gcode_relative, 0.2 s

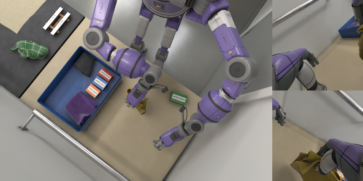R 510 82 149, 7 -2 -100, 93 -35 7, 5, tips 16 39 123, 22 60 124, 4 59 125, -12 56 121. L 620 270 127, 22 -14 -97, -81 52 -26, 66, tips 15 -6 124, 21 -87 125, 4 -87 125, -13 -87 122. Base. Camera 615 128 1302, -14 -6 -99, -40 92 0

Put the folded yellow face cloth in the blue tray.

T1 G91 G1 X2.2 Y-9.6 Z24.0 A0.1 B-0.1 C2.2 S0.0
T2 G91 G1 X0.0 Y0.0 Z0.0 A0.0 B0.0 C0.0 S66.7
